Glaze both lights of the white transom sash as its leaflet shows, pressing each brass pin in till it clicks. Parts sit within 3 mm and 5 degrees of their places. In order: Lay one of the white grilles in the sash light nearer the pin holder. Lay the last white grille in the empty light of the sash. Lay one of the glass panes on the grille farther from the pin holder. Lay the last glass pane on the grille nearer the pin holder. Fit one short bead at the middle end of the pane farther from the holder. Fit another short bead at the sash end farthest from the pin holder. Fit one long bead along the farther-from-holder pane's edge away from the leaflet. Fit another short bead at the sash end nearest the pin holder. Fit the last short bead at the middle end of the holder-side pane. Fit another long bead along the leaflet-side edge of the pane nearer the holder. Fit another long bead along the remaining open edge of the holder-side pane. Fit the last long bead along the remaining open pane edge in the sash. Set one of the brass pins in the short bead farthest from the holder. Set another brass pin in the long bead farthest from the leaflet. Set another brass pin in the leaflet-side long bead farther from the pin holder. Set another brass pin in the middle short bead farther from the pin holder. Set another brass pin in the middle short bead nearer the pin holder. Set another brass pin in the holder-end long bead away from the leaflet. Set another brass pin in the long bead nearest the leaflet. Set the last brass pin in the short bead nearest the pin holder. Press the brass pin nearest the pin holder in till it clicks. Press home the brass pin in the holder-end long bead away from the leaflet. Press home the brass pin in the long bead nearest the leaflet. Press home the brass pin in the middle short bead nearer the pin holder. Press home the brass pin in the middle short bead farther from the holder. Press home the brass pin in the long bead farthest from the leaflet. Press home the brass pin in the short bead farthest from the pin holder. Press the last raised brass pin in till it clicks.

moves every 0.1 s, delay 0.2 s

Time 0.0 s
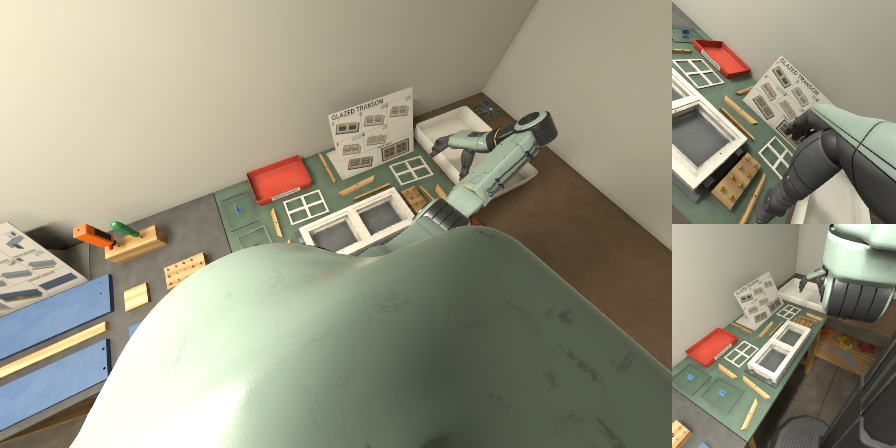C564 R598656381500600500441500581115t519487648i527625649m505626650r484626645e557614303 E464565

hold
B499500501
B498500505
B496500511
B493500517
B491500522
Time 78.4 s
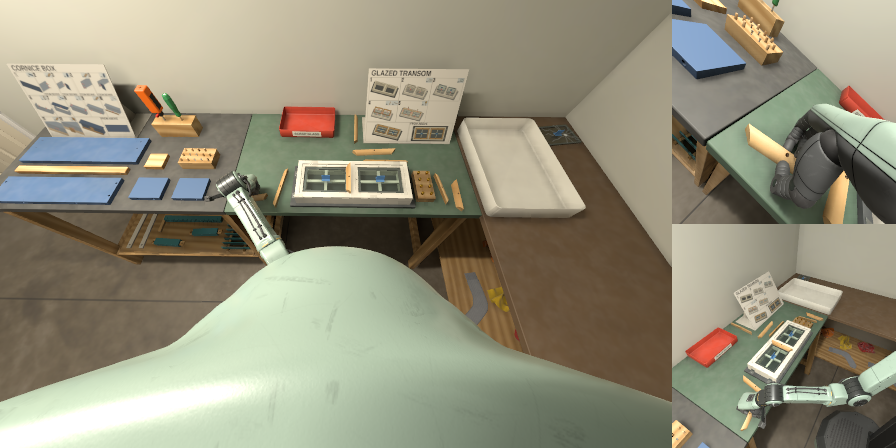C562 R410697386501600496482504598005t522538628i524571631m508553590r487548580e469649290 E500562

Rt500501499i500498499m500500499r500500499
Rt501503498i501497497m500499496r500500496
hold
Rt501505498i501496498m500500496r500500496
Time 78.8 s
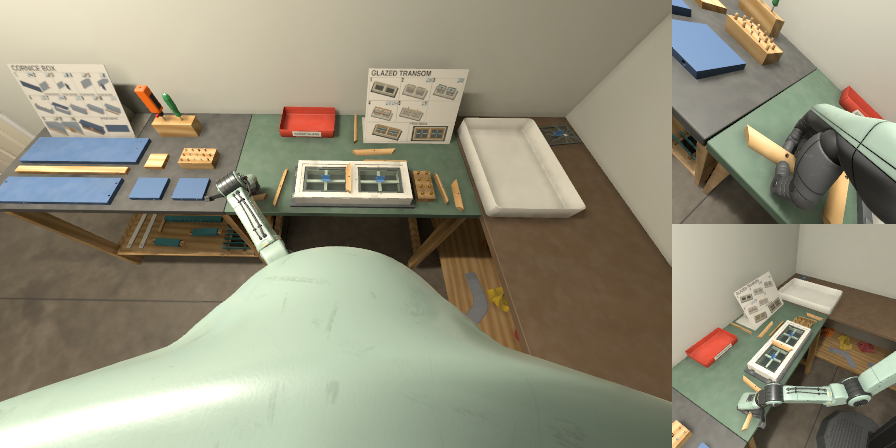C562 R410697386501600496482504598005t522537628i524570630m508552588r487548578e469649290 E500562

Rt500505499m500500496r500500497
Rm500500496r500500497
Rm500500496r500500497
R500496500m500500496r500501497
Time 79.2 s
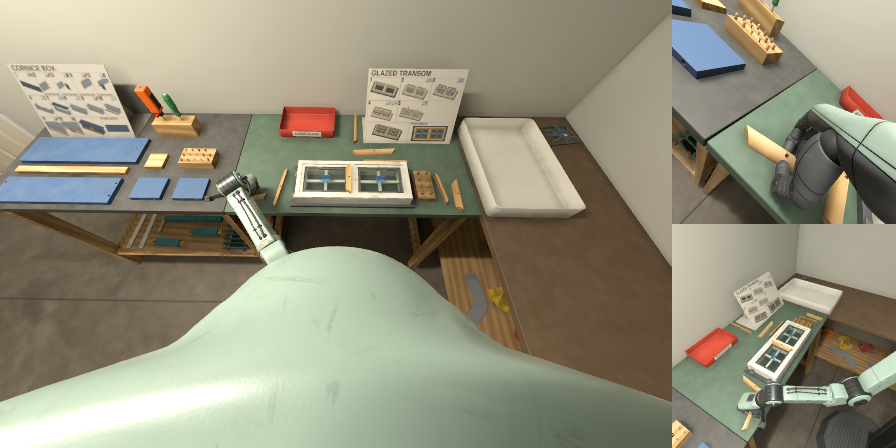C562 R410697386501600496482504598004t522538629i525570630m508552583r487548574e469649290 E500562

R500491500
R501487500m500500497r500501497
R504483501500498500500
R514478505500491500500m500501498r500501498
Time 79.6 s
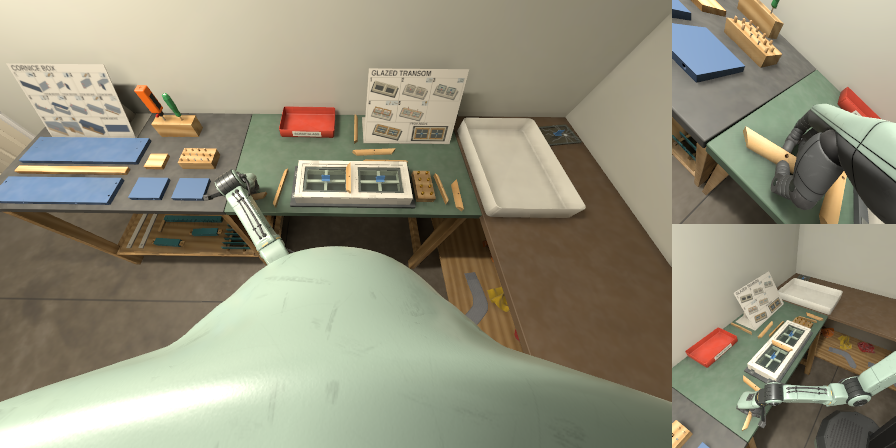C562 R410693386501600496482504598004t522538629i525570630m508552579r487549570e469649290 E500562

R525474509500483500500
R534477511500477500500m500502499r500502499
R538481513500474500500
R541485514500473500500
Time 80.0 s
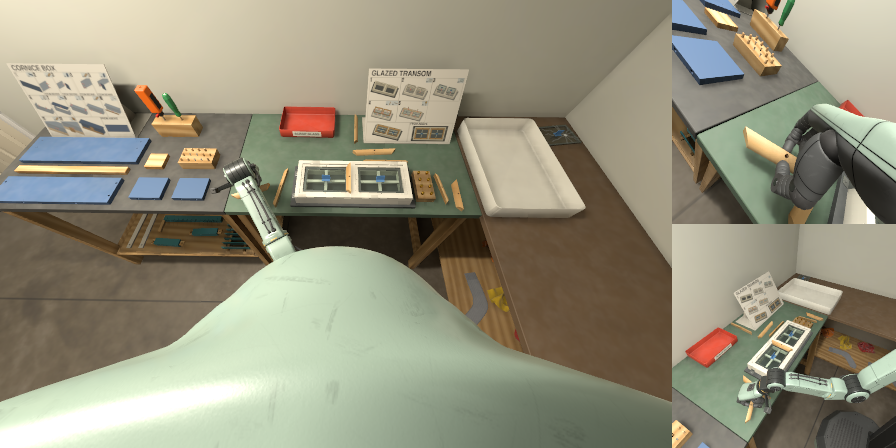C562 R420683389502600497460504592005t522538629i525570630m508553576r487551568e475649293 E500562

R542488515500472500500
R543491514499471501500
R544493515499470501500
R545494515500470500500
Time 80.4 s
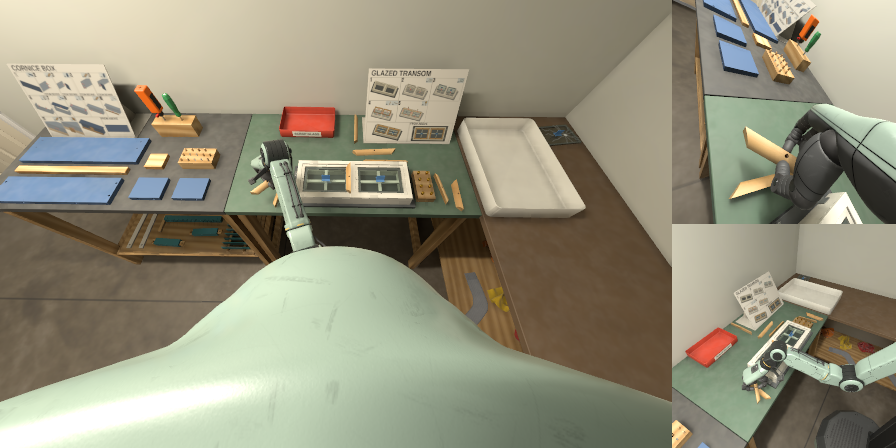C562 R438678395503600498426503567005t522538629i525570630m508554576r487552568e484647301 E500562

R544495515500470500500
R541497514499472500500
R537499513499475500500
R529501510499481500500
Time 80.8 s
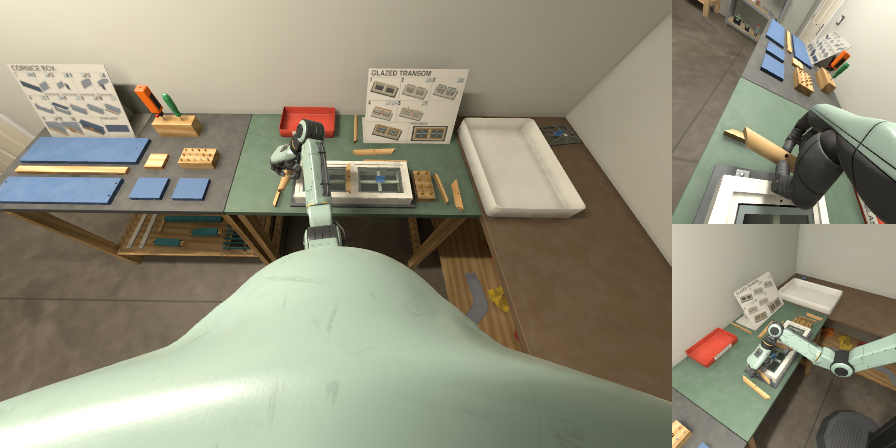C562 R457676401503600500404503527005t522538629i525570630m508554576r487552568e493638314 E500562

R520503507499487500500
R511502503500493500500
R504500501
hold
